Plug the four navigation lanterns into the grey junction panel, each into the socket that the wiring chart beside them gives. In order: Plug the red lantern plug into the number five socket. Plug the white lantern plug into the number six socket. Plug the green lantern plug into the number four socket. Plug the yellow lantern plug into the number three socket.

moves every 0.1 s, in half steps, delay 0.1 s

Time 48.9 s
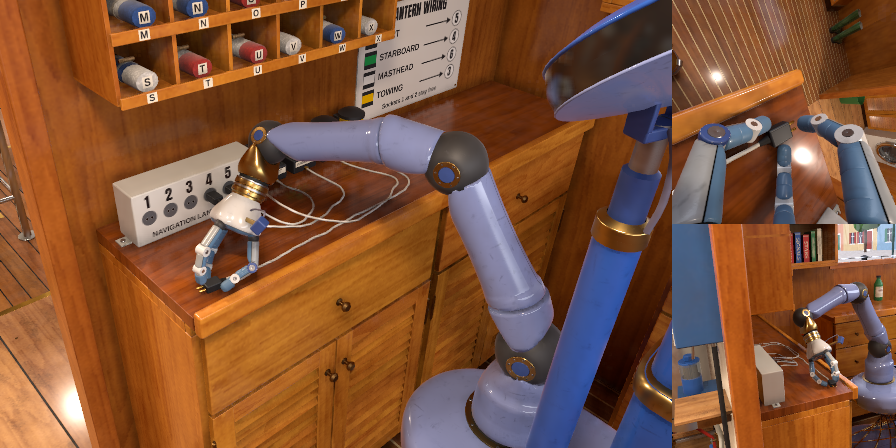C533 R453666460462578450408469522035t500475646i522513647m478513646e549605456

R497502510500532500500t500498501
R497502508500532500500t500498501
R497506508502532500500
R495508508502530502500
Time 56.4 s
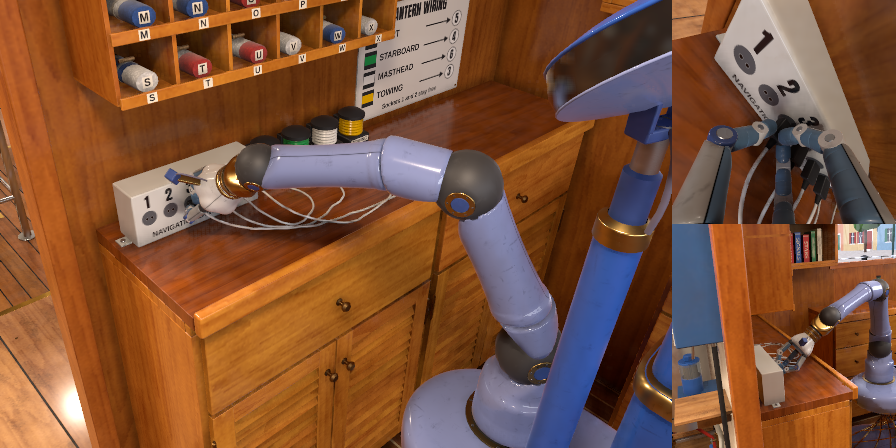C533 R440654503447562558543461581009t500482645i501501638m483508645e547603436

hold
hold
R498502504t499526484i495496497m529479476
R502502500t499520489i496497498m523484484
R502502500t500507497i498499499m508493496
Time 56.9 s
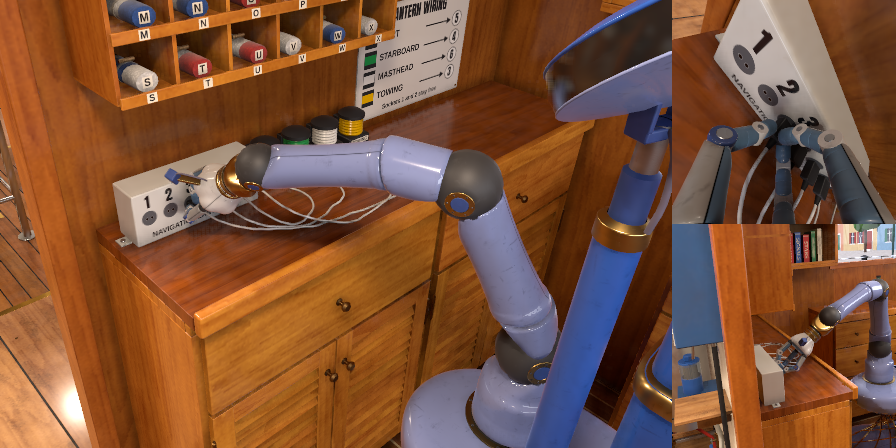C533 R440654503447562558543461581010t500482645i502501638m484509645e547603436

Rt500499500i500500499m499499500
Rt500499500m499500500
Rt500499500i501501500m498500500
R500500500t500498500i502502501m498500500
Rt500497500i503502501m497501500
Rt500497499m496501499
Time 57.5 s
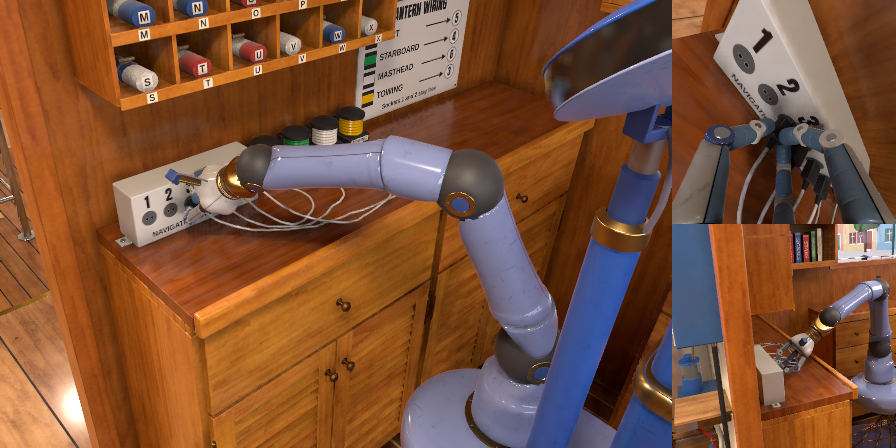C533 R440655503447561558543461581015t500478646i503502638m481510646e547603436

Rt500499499
Rt500501500i501500500
Rm497501501
R502500500m497501501
R504496498t500499500i505503502m495502501
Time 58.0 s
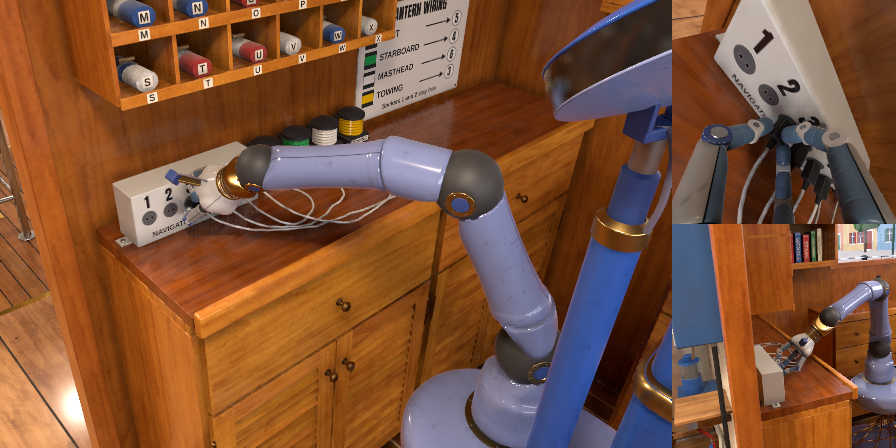C533 R440655503447562558543461581018t500478646i505503639m480511645e547603436

R511486491t500498501i511507505m495503502
R521472483498500500500t500497501i513508506m494504502
R542456473494500496500t500491501i516509505m490507502
R564450468491500491500t500487500i517509503m491506500
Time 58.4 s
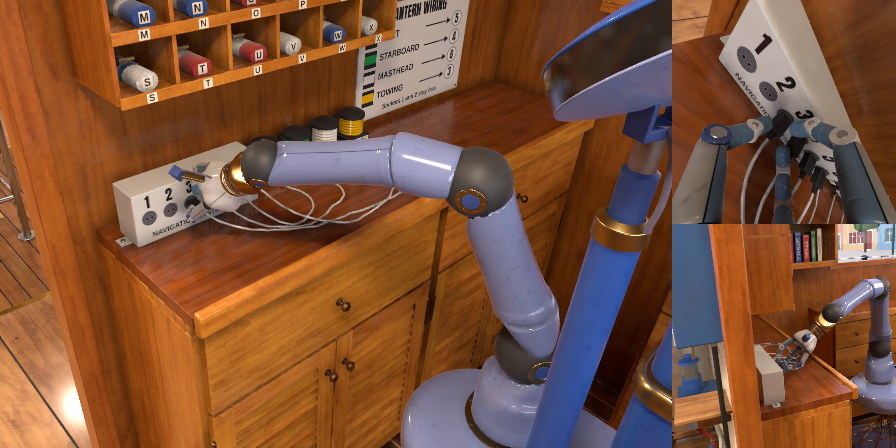C533 R445650500447563557543462582036t500473647i518511644m473515647e553600435

R582454469487498487500i513507502m495504500
R592464474485498485500i508505501
R596470478485500485500
R594472478485500485500
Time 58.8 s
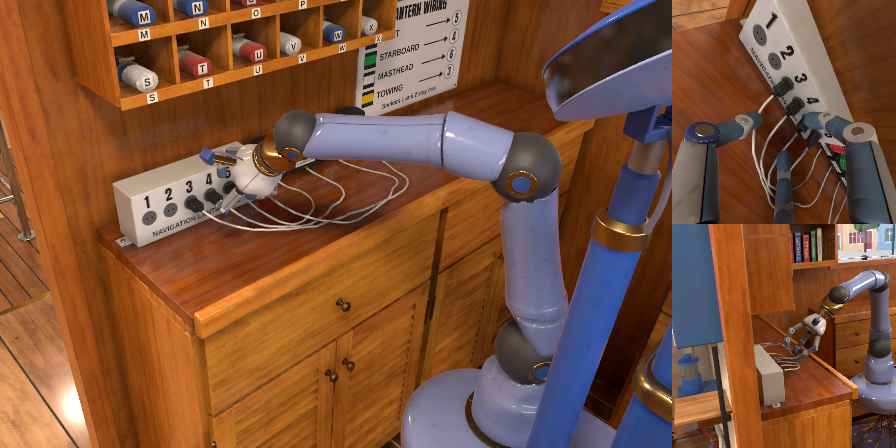C533 R463642494452572550539466586057t500463646i531518646m468518647e570596438

R577476481487498487500
R557484486491500491500
R531490492494500494500
hold
